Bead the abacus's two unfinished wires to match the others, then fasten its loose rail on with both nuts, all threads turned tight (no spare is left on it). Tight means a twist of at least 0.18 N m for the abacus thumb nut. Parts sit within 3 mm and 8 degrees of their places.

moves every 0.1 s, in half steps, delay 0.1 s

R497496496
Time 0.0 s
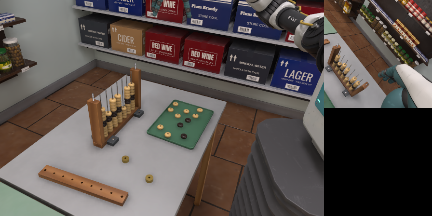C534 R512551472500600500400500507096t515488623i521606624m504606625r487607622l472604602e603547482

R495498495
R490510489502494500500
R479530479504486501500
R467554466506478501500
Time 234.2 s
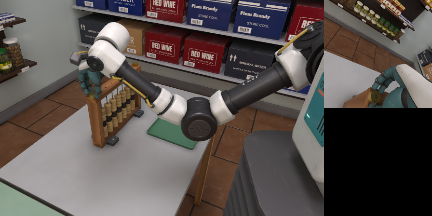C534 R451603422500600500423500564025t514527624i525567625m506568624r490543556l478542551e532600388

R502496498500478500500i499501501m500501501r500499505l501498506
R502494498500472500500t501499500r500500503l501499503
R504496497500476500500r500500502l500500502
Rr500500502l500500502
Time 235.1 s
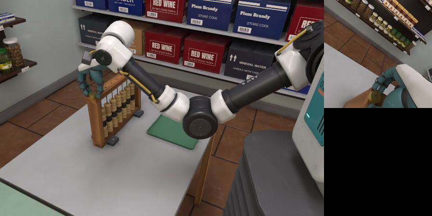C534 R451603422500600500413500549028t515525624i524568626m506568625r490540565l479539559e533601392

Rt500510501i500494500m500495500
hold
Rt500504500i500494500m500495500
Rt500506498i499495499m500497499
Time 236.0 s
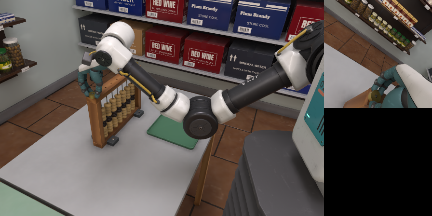C534 R451603422500600500415500553017t515532624i524563625m506563625r490540563l479539557e533601391

R502498498500544500500l500500498
R502498498500544500500m500486494r500500497l500500498
R502498500500544500500
R502498500500544498500t510529488r500501497l500501498
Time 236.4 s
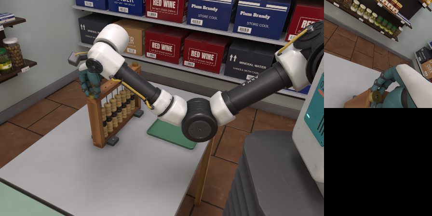C534 R450603422499600500430500572016t510532624i524562625m506565625r490540560l479539554e532600387

R504498499500544498500
R504498499500538498500t514529488m499484493l500501498
R504498499500528500500t515529488i497488496r499501498
R506496501500520500500t517529488m498483493l500501499
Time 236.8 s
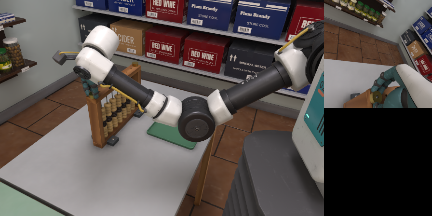C534 R450603422500600500452500588015t507533623i524560625m507566625r490541558l479540552e529596384

R504496497500498500500
Rt519529488r500502499
hold
Rt520529487i496487495
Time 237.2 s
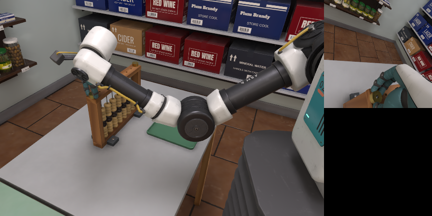C534 R450603422499600500454500589015t507533623i525561625m505565625r490542556l478541551e529596384

hold
Rt514524491i497489496m501487495
Rt507509498i499496499m500495498
Rt500499500i500501500m500501500
Rt500497500i500503500m499503500
Rt501496500i500505500m500504500
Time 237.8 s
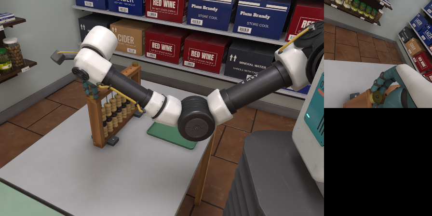C534 R450603422500600500454500589018t506531623i525562625m505566625r490543556l478541551e529596384

Rt505489500i500511500m500510500r500499502l500499503
Rt506490501i500512500m501509500r500498506
Rt505494501i499510500r500498504l501497504
R502496498t503499500i499502500m502503500r500497504l501499504
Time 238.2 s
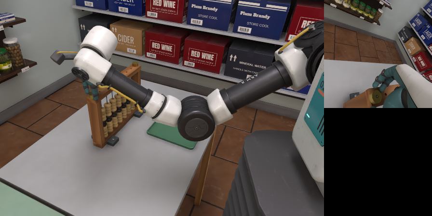C534 R450603422500600500454500589038t512521624i525573625m505575625r490541560l478540554e528596384

R502488498500496500500t502501500i499498500m502502500r500498504l501499504
R502478498500490500500
R502462498500482500500i500498500m500498500l500500502
R502452498500476500500t501500500i500499500m499495500r500501501
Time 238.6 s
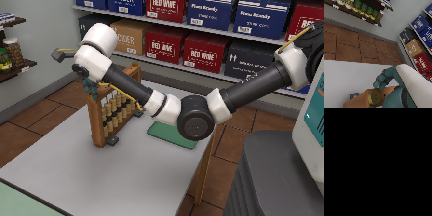C534 R450600422500600500449500586038t514521624i524573625m507577625r490539564l479539558e528595384

R502442498500470500500r500501501l500500501
R502438498500466500500r500501501
R502438498500466500500r500500501
R502444498500468500500r500500501
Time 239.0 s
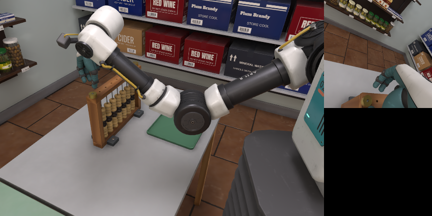C534 R450591422500600500434501575036t515521624i524572625m506573625r490540565l479539559e526593386

R502454498500476500500
R502468498500484500500
R502482498500492500500
hold
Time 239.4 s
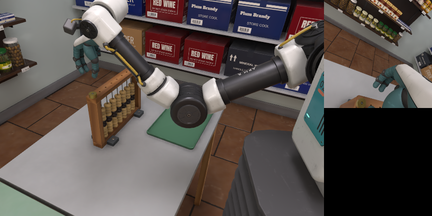C534 R450583422501600500423501564036t515521624i524572625m506573625r490540566l479539559e524589389

hold
hold
hold
hold
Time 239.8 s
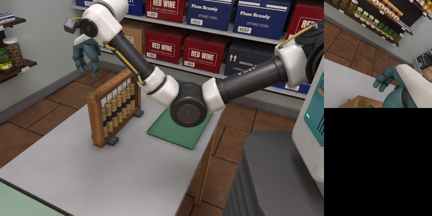C534 R450583422501600500423501564036t515521624i524572625m506573625r490540566l479539559e524589389

hold
hold
hold
hold
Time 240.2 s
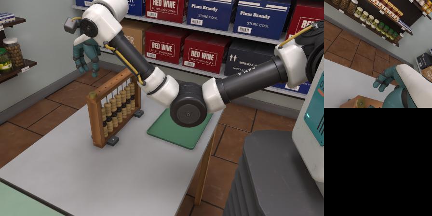C534 R450583422501600500423501564036t515521624i524572625m506573625r490540566l479539559e524589389

done
